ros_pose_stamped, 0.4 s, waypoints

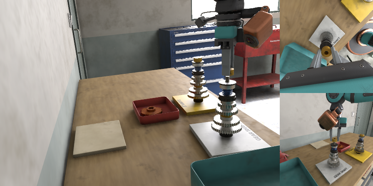R 458 449 220, 0 0 -100, -33 -94 0, 31. Camera 554 1173 402, 21 -93 -32, -98 -19 -8
pose: {position: {x: 0.4583, y: 0.4494, z: 0.2204}, orientation: {x: -0.986, y: 0.168, z: 0.001, w: 0.001}}
gripper: {position: 0.0310}

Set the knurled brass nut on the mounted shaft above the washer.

pose: {position: {x: 0.4580, y: 0.4499, z: 0.2048}, orientation: {x: -0.933, y: 0.360, z: 0.001, w: 0.001}}
gripper: {position: 0.0212}
